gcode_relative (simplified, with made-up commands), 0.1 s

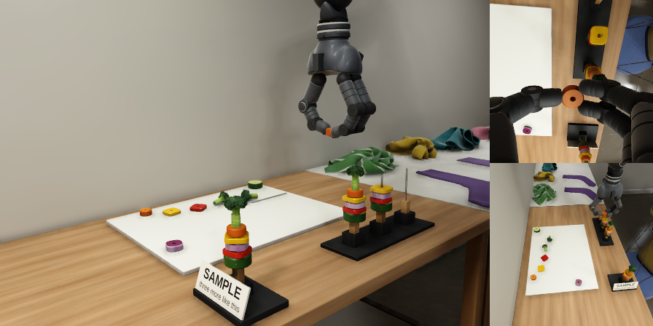R 596 -158 214, -1 1 -100, -94 34 1, 19, tips 0 -22 157, 15 18 160, -15 20 160. Camera 291 642 349, 52 -82 -21, -85 -53 -4

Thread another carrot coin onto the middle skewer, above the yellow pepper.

G91 G1 X-17.8 Y-8.4 Z-9.4 A0.0 B0.0 C0.0 S3.7
